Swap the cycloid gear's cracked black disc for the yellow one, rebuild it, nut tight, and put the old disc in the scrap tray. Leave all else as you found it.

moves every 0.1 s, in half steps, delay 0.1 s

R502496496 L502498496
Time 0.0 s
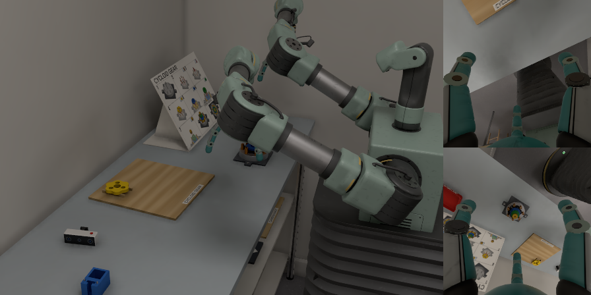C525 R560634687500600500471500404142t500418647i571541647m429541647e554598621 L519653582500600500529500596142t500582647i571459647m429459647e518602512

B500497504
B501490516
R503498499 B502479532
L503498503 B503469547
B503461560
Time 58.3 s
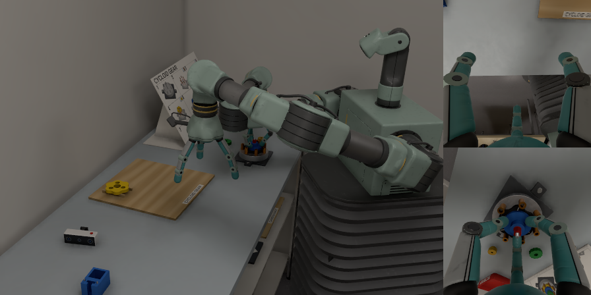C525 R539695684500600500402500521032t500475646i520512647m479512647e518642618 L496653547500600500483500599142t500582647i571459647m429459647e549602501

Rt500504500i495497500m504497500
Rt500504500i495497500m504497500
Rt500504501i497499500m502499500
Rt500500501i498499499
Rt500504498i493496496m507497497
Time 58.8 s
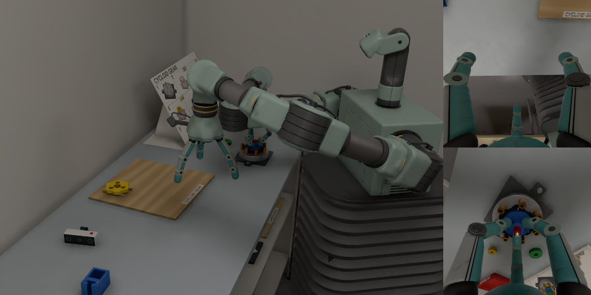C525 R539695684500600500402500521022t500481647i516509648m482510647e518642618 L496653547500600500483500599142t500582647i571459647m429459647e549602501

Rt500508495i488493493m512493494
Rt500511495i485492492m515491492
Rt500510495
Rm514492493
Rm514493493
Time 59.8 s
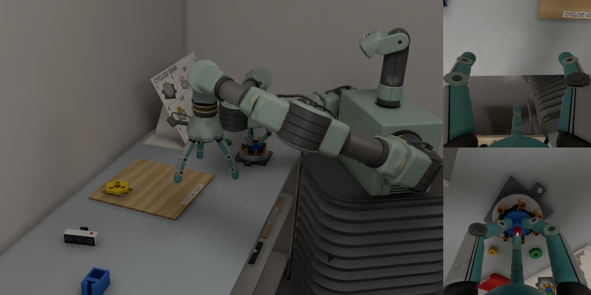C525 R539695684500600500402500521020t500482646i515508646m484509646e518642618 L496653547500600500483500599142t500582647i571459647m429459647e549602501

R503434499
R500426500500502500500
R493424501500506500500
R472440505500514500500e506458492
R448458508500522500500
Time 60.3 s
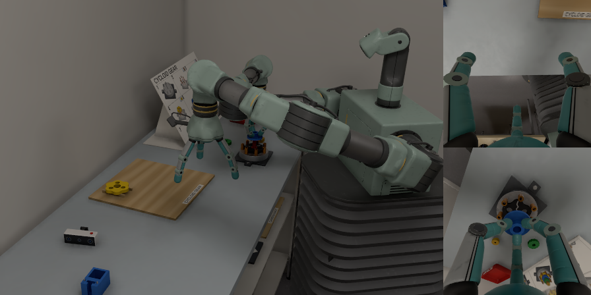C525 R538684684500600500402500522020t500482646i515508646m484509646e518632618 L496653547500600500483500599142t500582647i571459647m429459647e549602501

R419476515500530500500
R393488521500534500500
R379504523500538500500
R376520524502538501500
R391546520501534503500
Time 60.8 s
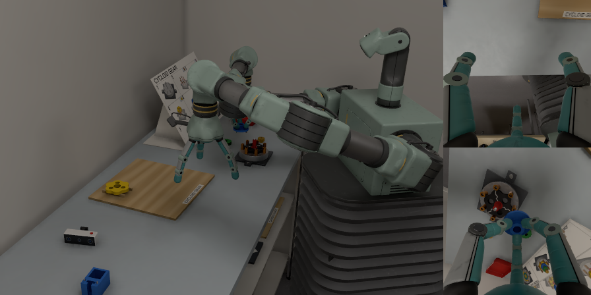C525 R523679687501600500408501539020t500482646i515508646m484509646e518633619 L496653547500600500483500599142t500582647i571459647m429459647e549602501

R413570514501526503500
R444588508
R470594504499508502500
R488584502499504502500
R497568501
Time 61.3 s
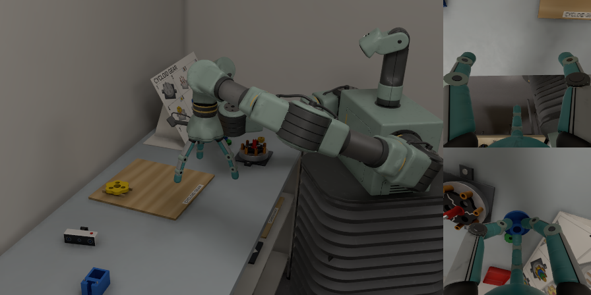C525 R507691690501600500416500554020t500482646i515508646m484509646e517650623 L496653547500600500483500599142t500582647i571459647m429459647e549602501

R502552501
R503538499
R503524499
hold
hold
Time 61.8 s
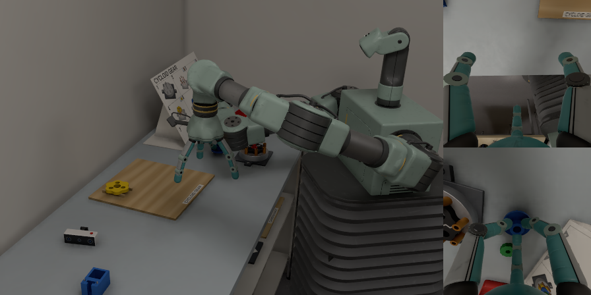C525 R506702690500600500416500554020t500482646i515508646m484509646e519661624 L496653547500600500483500599142t500582647i571459647m429459647e549602501

hold
hold
Rt500496499i503502500m497502500
Ri504502500m495503501
Rt500496499
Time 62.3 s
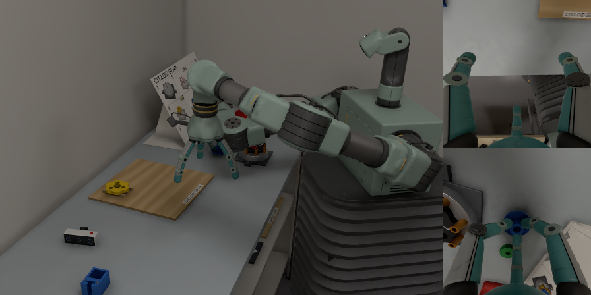C525 R506703690500600500416500554021t500481646i515508646m483509646e519661624 L496653547500600500483500599142t500582647i571459647m429459647e549602501

Rt500494500i504503500m494503501
Rt500496501i505503501m494504502
Ri506503501m493504502
Ri506503502m493504502
Ri506503501m493504502
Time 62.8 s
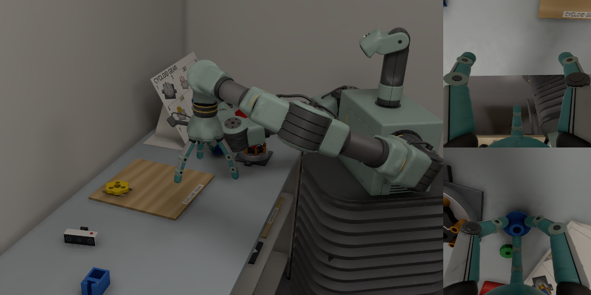C525 R506703690500600500416500554034t500474645i521512647m478512647e519661624 L496653547500600500483500599142t500582647i571459647m429459647e549602501

Ri506504501m493504502
Ri505503500m493504501
Ri505503500m493504501
Ri505503500m494504501
Ri505503500m494504501
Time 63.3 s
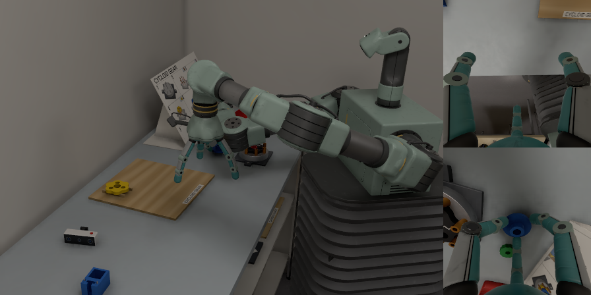C525 R506703690500600500416500554046t500474646i530517648m471516648e519661624 L496653547500600500483500599142t500582647i571459647m429459647e549602501

Ri505503500m495503500
R503494499i505503500
R503480499t500500501i505503500m496502499
R503462499i505504500m496502499
R504436500i505503499m496503499
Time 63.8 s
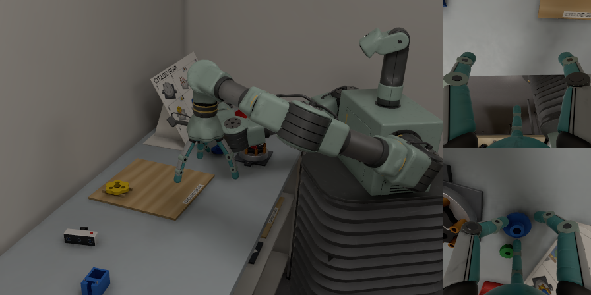C525 R506703690500600500416500554056t500474646i536520648m464520649e519661624 L496653547500600500483500599142t500582647i571459647m429459647e549602501

R510416498500502500500i505503499m495503499
R520408494500510500500i505503500m495503500
R536410487500522500500i506503500m495503500
R556424483500550500500i505503499m495503499e499444482
R571442477500578500500i504503499m495503499e502466479
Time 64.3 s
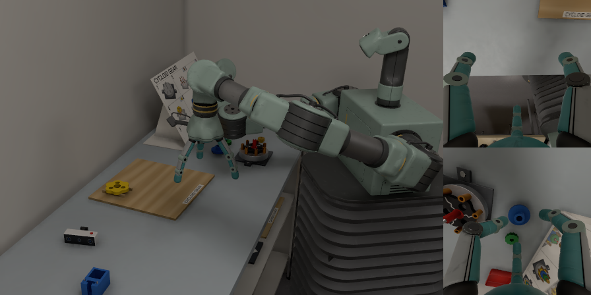C525 R508689690500600500418500558068t500474647i544525648m457525648e517648623 L496653547500600500483500599142t500582647i571459647m429459647e549602501

R584462473500600500500m496503499
R591478472500612500500
R593490471500618500500i501500500
R593496471500620500500m499500500
R589506471498616499500
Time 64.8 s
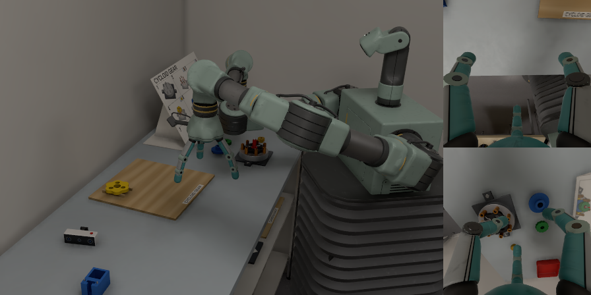C525 R523682685499600500465499594075t500474647i548528647m452528647e518645620 L496653547500600500483500599142t500582647i571459647m429459647e549602501

R581516474498606499500e503532493
R559536480498580499500e506544492
R538554488498552499500e508558491
R520560494e510560491
R510558498e511554490
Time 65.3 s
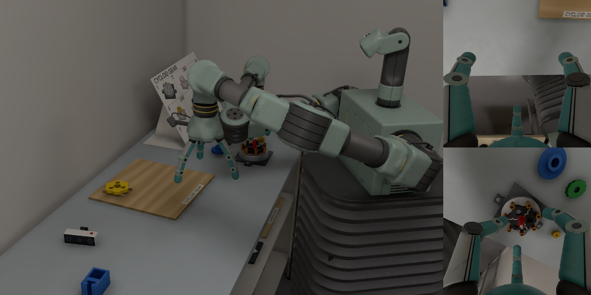C525 R536686681499600500528500596076t500474647i549528647m452528647e518652619 L496653547500600500483500599142t500582647i571459647m429459647e549602501

R504552500500504500500e511544490
R503546499
R503540499
R503534499
R502522501
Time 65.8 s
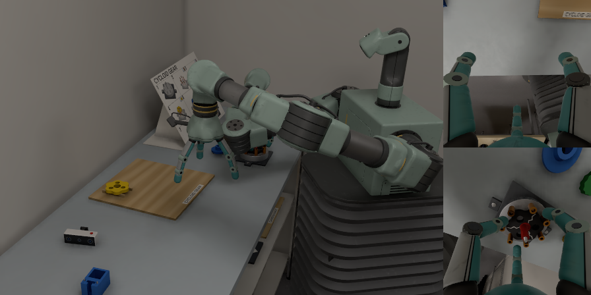C525 R537696681500600500533500595076t500474647i549528647m452528647e520661618 L496653547500600500483500599142t500582647i571459647m429459647e549602501

hold
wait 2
R503498499
hold
Rt500505500i497498500m503498500
Ri496498500m504498500
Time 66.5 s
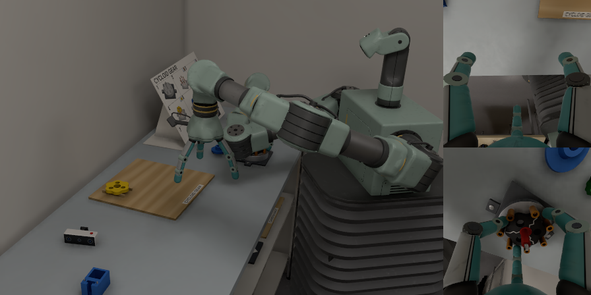C525 R537700681500600500532500595076t500474647i549528647m452528647e521664618 L496653547500600500483500599142t500582647i571459647m429459647e549602501

Rt500505500
Rt500505500i496498500m504498500
Rt500505500i496498500m504497500
Rt500501500i496498500m504497500
Rt500502499i498499500m502499500
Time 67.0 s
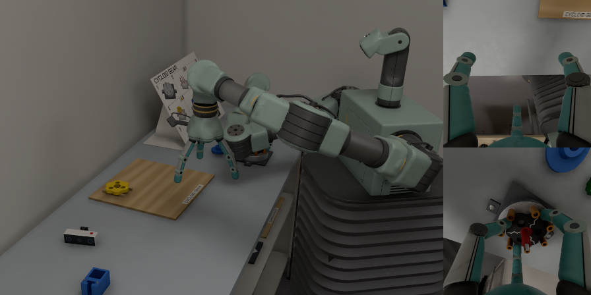C525 R537700680500600500532500595065t500481647i544526647m456525647e521664618 L496653547500600500483500599142t500582647i571459647m429459647e549602501

Rt500506497i494496499m506497499
Rt500509496i489493499m511494499
R502496501t500510496i488493499m512493499
R502482501
R502466501
R502446501
R504432502
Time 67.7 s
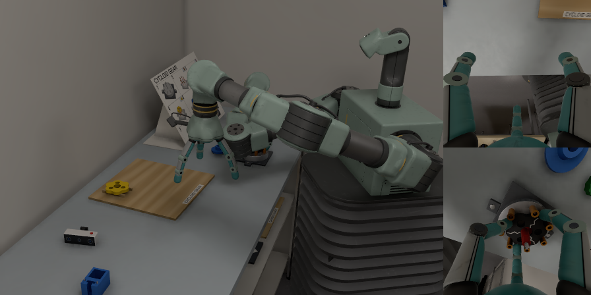C525 R537698680500600500532500595062t500482646i543525647m457525647e521663618 L496653547500600500483500599142t500582647i571459647m429459647e549602501

R503422503
R504420511500496500500
R503434532500492500500
R505454559500486500500
R504474591501482498500
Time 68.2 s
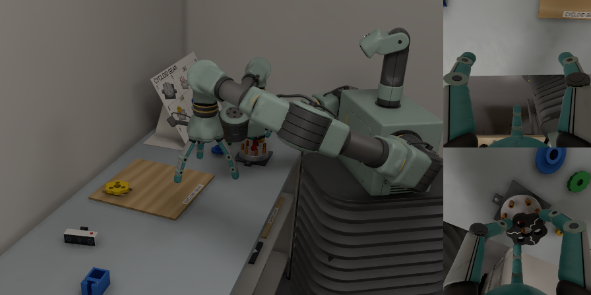C525 R537685682499600500531500595062t500482646i543525647m457525647e518649620 L496653547500600500483500599142t500582647i571459647m429459647e549602501

R503488617500478500500
R504494637500476500500
R504496646502476501500
R507496649502476501500e506492640
R507498649502476501500e515492640
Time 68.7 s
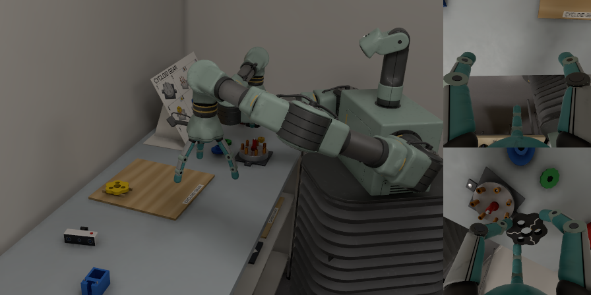C525 R537682703500600499518501598062t500482646i543525647m457525647e515644641 L496653547500600500483500599142t500582647i571459647m429459647e549602501

R507498649502476501500
R505496648502476501500
R505496648502476501500
R505496648502476501500
R504496650502474501500
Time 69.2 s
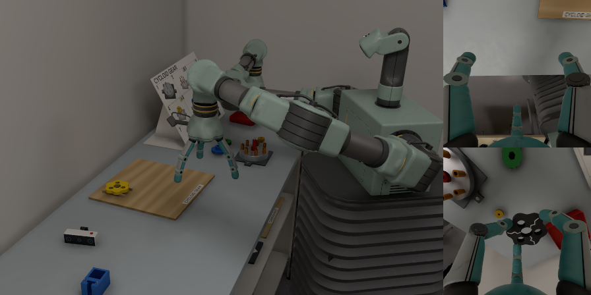C525 R538682731500600499503501600062t500482646i543525647m457525647e520643668 L496653547500600500483500599142t500582647i571459647m429459647e549602501

R505498648502474501500
R505498644501476503500t500507497i488493498m512494498
R506500636501478503500
R504508615503482503500e578504606
R505520589504488502500
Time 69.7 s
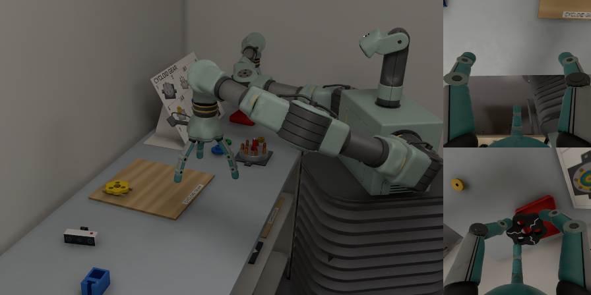C525 R538683760500600499486501599062t500482646i543525647m458525647e532642693 L496653547500600500483500599142t500582647i571459647m429459647e549603501

R503528558
R502530531
R502522512502498501500
hold
R503502499
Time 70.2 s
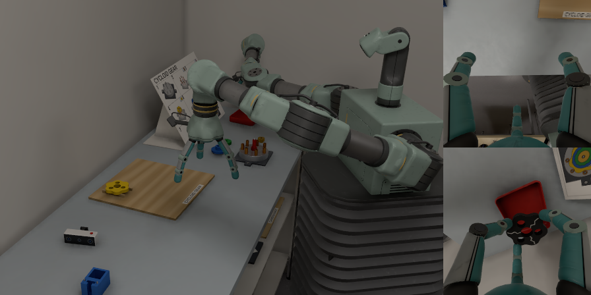C525 R539688772500600500481500598062t500482646i543525647m458525647e541645704 L496653547500600500483500599142t500582647i571459647m429459647e549603500

hold
hold
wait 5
R501510494
R499528493
R498550490
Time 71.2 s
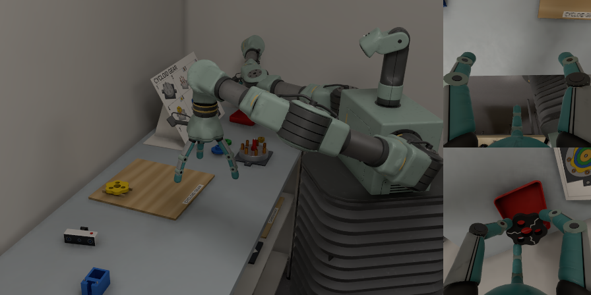C525 R539689772500600500481500598062t500482646i543525647m458525647e541646704 L496653547500600500483500599142t500582647i571459647m429459647e549602500

R498564490
R499568493
R501562494
R502550496
R503540497
